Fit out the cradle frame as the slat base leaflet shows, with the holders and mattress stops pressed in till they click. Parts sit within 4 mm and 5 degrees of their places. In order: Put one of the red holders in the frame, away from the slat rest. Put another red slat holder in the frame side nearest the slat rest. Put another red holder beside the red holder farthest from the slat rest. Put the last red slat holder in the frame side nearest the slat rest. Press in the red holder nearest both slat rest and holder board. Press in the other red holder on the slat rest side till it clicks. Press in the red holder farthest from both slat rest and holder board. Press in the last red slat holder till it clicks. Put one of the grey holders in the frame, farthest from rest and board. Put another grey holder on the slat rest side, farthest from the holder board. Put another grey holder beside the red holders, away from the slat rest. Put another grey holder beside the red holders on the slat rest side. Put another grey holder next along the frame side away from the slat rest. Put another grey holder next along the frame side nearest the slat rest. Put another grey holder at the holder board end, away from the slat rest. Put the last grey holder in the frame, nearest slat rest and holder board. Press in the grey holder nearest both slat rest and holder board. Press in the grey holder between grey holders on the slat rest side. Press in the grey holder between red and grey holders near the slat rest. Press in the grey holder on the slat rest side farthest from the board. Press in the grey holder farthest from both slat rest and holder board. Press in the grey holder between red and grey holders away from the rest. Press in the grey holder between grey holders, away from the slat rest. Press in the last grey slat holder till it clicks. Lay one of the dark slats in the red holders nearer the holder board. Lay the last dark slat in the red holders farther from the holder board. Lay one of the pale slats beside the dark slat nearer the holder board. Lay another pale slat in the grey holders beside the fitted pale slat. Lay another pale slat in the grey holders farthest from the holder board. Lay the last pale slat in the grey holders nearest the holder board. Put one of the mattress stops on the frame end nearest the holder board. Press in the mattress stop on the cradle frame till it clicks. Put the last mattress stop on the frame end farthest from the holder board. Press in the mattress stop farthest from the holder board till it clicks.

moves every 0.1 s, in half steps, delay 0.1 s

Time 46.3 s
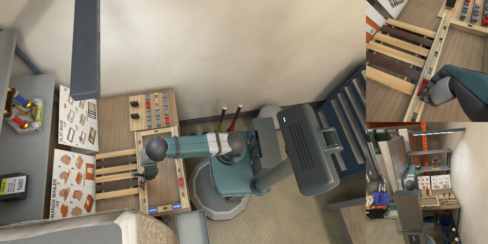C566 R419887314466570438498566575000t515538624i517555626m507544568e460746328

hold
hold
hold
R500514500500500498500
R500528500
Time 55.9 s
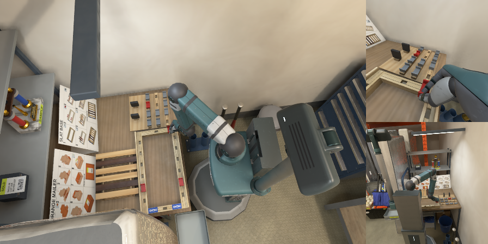C566 R461885401450584478491520598000t515538624i516554626m506544567e480751396

R524500399480500497500t500506499i501494498
R524502399480500497500t500504499i500496499
R524502399480500497500m500499501
R524502399478500497500m500499502
R524502399479500495500
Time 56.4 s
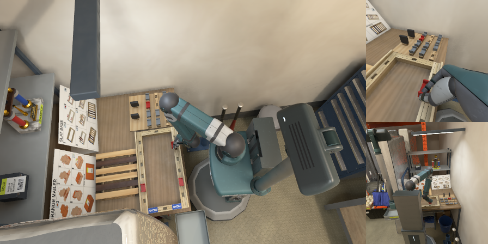C566 R468885374451579464492537592000t515538625i516554626m507544566e470753384

R524500397479500495500
R524500397479500495500
R521508410481498494500
R516518432485498492500
R510518459
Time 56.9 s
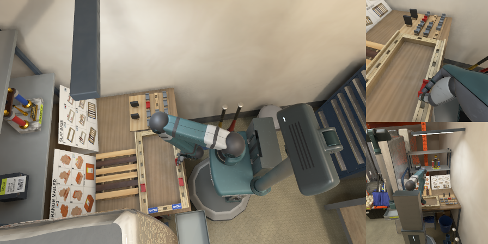C566 R475886348455573449494555584000t515538625i516554626m506544568e460757360

R504510482496500499500
hold
R499500498
hold
R500508500
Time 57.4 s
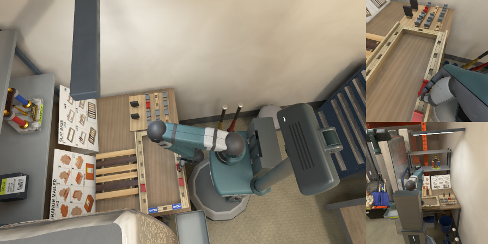C566 R477888342456572446495558581000t515538625i516554626m506544568e458760353

R500522500
R500530498
R501526494498500500500
R502522492
R501520494
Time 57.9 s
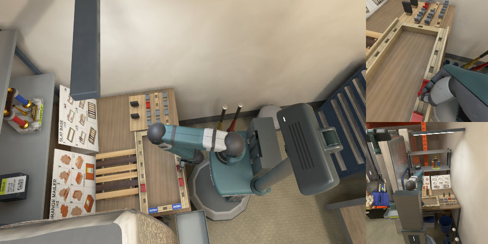C566 R477893341456572446495558581000t515537625i516554626m506544568e457765352

R501518494
R500516490498500501500t502508498i500500499
R500514490i500501500
Rt503511497
Rm500500499
